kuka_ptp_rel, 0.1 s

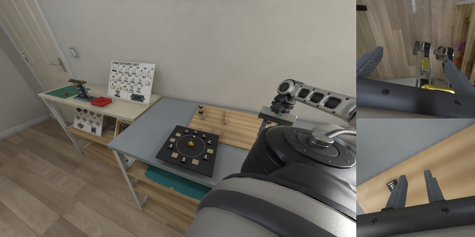R joints 91 131 -94 88 103 -98 42, 67 -605 70, 1 31 -95, 100 8 4, 31. L joints 135 59 -101 104 120 -112 49, 360 280 317, 0 0 -100, 0 -100 0, 110. Torso joints 376. Base. Head -49 34. Camera 98 -66 428, 54 -62 -57, -75 -66 0

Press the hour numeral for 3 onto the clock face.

R: PTP_REL {A1 -0.55, A2 -0.79, A3 -2.26, A4 -3.17, A5 -1.01, A6 0.49, A7 -6.71}
L: PTP_REL {A1 -0.48, A2 0.63, A3 -0.25, A4 1.19, A5 -0.43, A6 0.80, A7 0.25}
SET_torso({t1 7.0})
